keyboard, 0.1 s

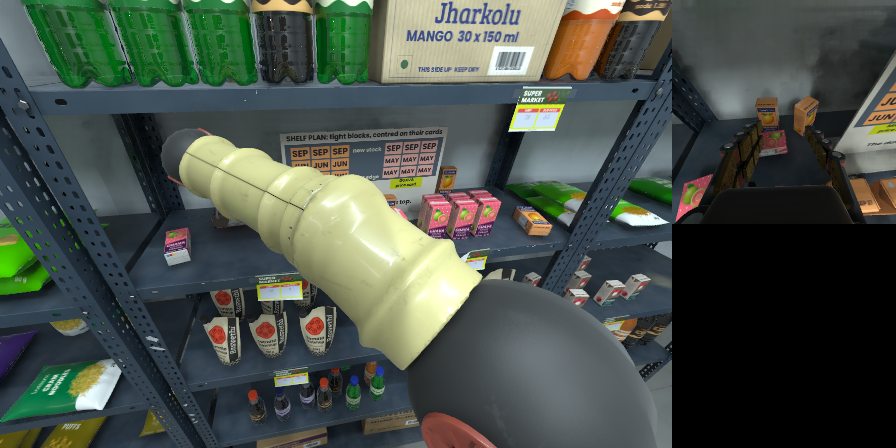R -227 281 603, -11 55 83, 99 0 13, 68. Base. Head -10 32. Camera 401, 0 53 85, 100 0 0

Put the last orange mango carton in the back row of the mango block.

> a8 f2 w10
